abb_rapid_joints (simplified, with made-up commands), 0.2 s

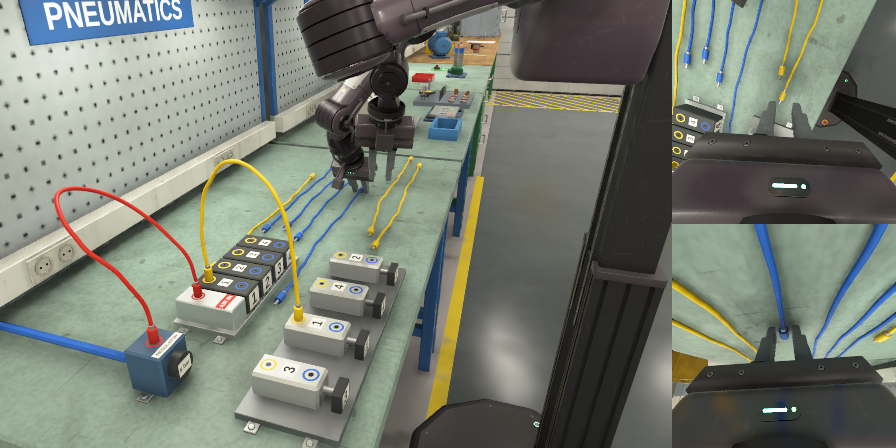R joints 72 9 -133 54 -73 -10 -120, 481 -288 16, -4 -59 -81, 100 -6 0, 22. L joints 69 30 -92 115 -72 -25 -85, 360 8 173, 10 -22 -97, -96 -27 -3, 22. Torso joints 922. Base. Camera 153 925 510, 28 -86 -43, -95 -31 0
T_ROB_R: MoveAbsJ [71.8,8.9,-133.2,54.3,-73.0,-10.1,-119.7], v10, fine, tool0;
T_ROB_R: g_MoveTo 22.4;
T_ROB_L: MoveAbsJ [69.4,29.7,-91.8,115.3,-72.2,-25.4,-85.2], v10, fine, tool0;
T_ROB_L: g_MoveTo 22.4;
Set_torso [922.3];
Set_base [0.0,0.0,0.0];

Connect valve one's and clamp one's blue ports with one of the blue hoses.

T_ROB_R: MoveAbsJ [71.9,9.4,-133.2,54.8,-72.5,-10.3,-119.7], v10, fine, tool0;
T_ROB_L: MoveAbsJ [69.4,29.7,-91.9,115.2,-72.2,-25.3,-85.2], v10, fine, tool0;
